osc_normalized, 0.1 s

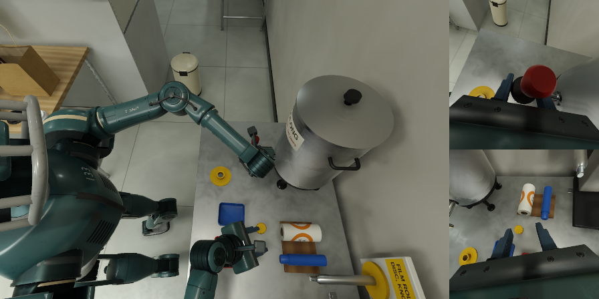R 533 -132 189, 67 13 -73, 18 -98 0, 48. L 585 184 157, 12 65 -75, 99 -17 1, 43. Base. Camera 421 -180 839, 8 48 -87, 99 -14 1

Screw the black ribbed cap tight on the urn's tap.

[0.000, 0.000, 0.000, 0.000, 0.000, 0.000, 0.13, 0.001, -0.004, -0.001, 0.000, 0.000, -0.057, 0.39, 0.000, 0.000, 0.000]
